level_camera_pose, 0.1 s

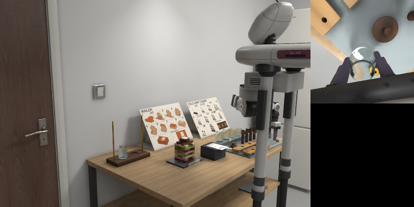R 823 584 1952, 0 100 0, -26 0 97, 52. Base. Camera 1419, 0 17 99, 100 1 0
R706646738500600500474500597052 B500500500

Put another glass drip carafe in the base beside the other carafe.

R706646738500600500474500597042
